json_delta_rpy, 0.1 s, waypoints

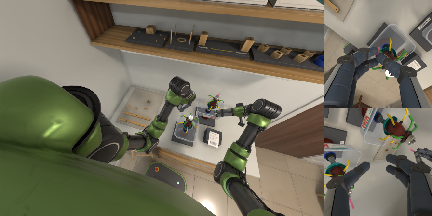R 574 -116 327, -5 72 -69, -67 49 55, 30, tips 0 -24 146, 12 23 147, -12 23 147. L 494 98 334, -2 6 -100, 72 -69 -6, 0, tips 0 4 145, 12 -8 147, -12 -5 145. Base. Camera 96 33 920, 48 26 -83, 48 -88 0

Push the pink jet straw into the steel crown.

{"right": {"position": {"x": -0.1, "y": 0.4, "z": 0.1}, "rotation": {"roll": -0.2, "pitch": 0.0, "yaw": 0.2}, "thumb": {"thumb_x": 0.0, "thumb_y": 0.1, "thumb_z": 0.0}, "index": {"index_x": 0.0, "index_y": -0.1, "index_z": 0.1}, "middle": {"middle_x": 0.0, "middle_y": -1.0, "middle_z": -0.1}}, "left": {"position": {"x": -14.7, "y": -69.0, "z": 24.0}, "rotation": {"roll": -1.7, "pitch": -1.2, "yaw": -9.1}, "thumb": {"thumb_x": 0.0, "thumb_y": -6.4, "thumb_z": -2.6}, "index": {"index_x": 0.0, "index_y": 8.9, "index_z": -3.6}, "middle": {"middle_x": 0.0, "middle_y": 3.2, "middle_z": -1.7}}, "base": {"forward": -0.7, "left": -0.2, "turn_left": 0.0}}
